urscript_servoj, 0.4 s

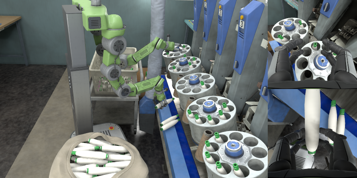R joints -11 -9 23 78 33 -93 110, 492 -96 576, 23 13 -96, 33 -94 -5, 33, tips 19 -24 146, 18 25 146, -18 22 145, -18 -24 146. L joints -27 12 31 87 108 89 -63, 688 84 977, 88 33 -34, 43 -86 28, 53, tips 18 35 147, 18 -34 146, -18 -35 147, -18 35 147. Torso joints 576. Base. Camera -262 -1367 1566, 33 80 -50, 93 -36 3
servoj([-0.1918, -0.1508, 0.4093, 1.3537, 0.5684, -1.6170, 1.9127]) # right
rq_move(189) # right
set_thumb([0.019, -0.024, 0.146]) # right
set_index([0.018, 0.025, 0.146]) # right
set_middle([-0.018, 0.022, 0.145]) # right
set_ring([-0.018, -0.024, 0.146]) # right
servoj([-0.4705, 0.2085, 0.5351, 1.5178, 1.8842, 1.5448, -1.0916]) # left
rq_move(147) # left
set_thumb([0.018, 0.035, 0.147]) # left
set_index([0.018, -0.034, 0.146]) # left
set_middle([-0.018, -0.035, 0.147]) # left
set_ring([-0.018, 0.035, 0.147]) # left
set_torso([0.576])
set_base([0.000, 0.000, 0.0000])

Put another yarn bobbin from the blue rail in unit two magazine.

servoj([-0.0663, -0.2090, 0.4137, 1.4500, 0.9206, -1.6621, 1.7060]) # right
rq_move(218) # right
set_thumb([0.019, -0.008, 0.140]) # right
set_index([0.018, 0.001, 0.137]) # right
set_middle([-0.018, 0.001, 0.137]) # right
set_ring([-0.018, -0.001, 0.137]) # right
servoj([-0.5000, 0.0563, 0.6111, 1.6941, 1.9951, 1.7480, -1.2872]) # left
set_index([0.018, -0.035, 0.146]) # left
set_torso([0.575])
set_base([0.000, 0.000, -0.0001])
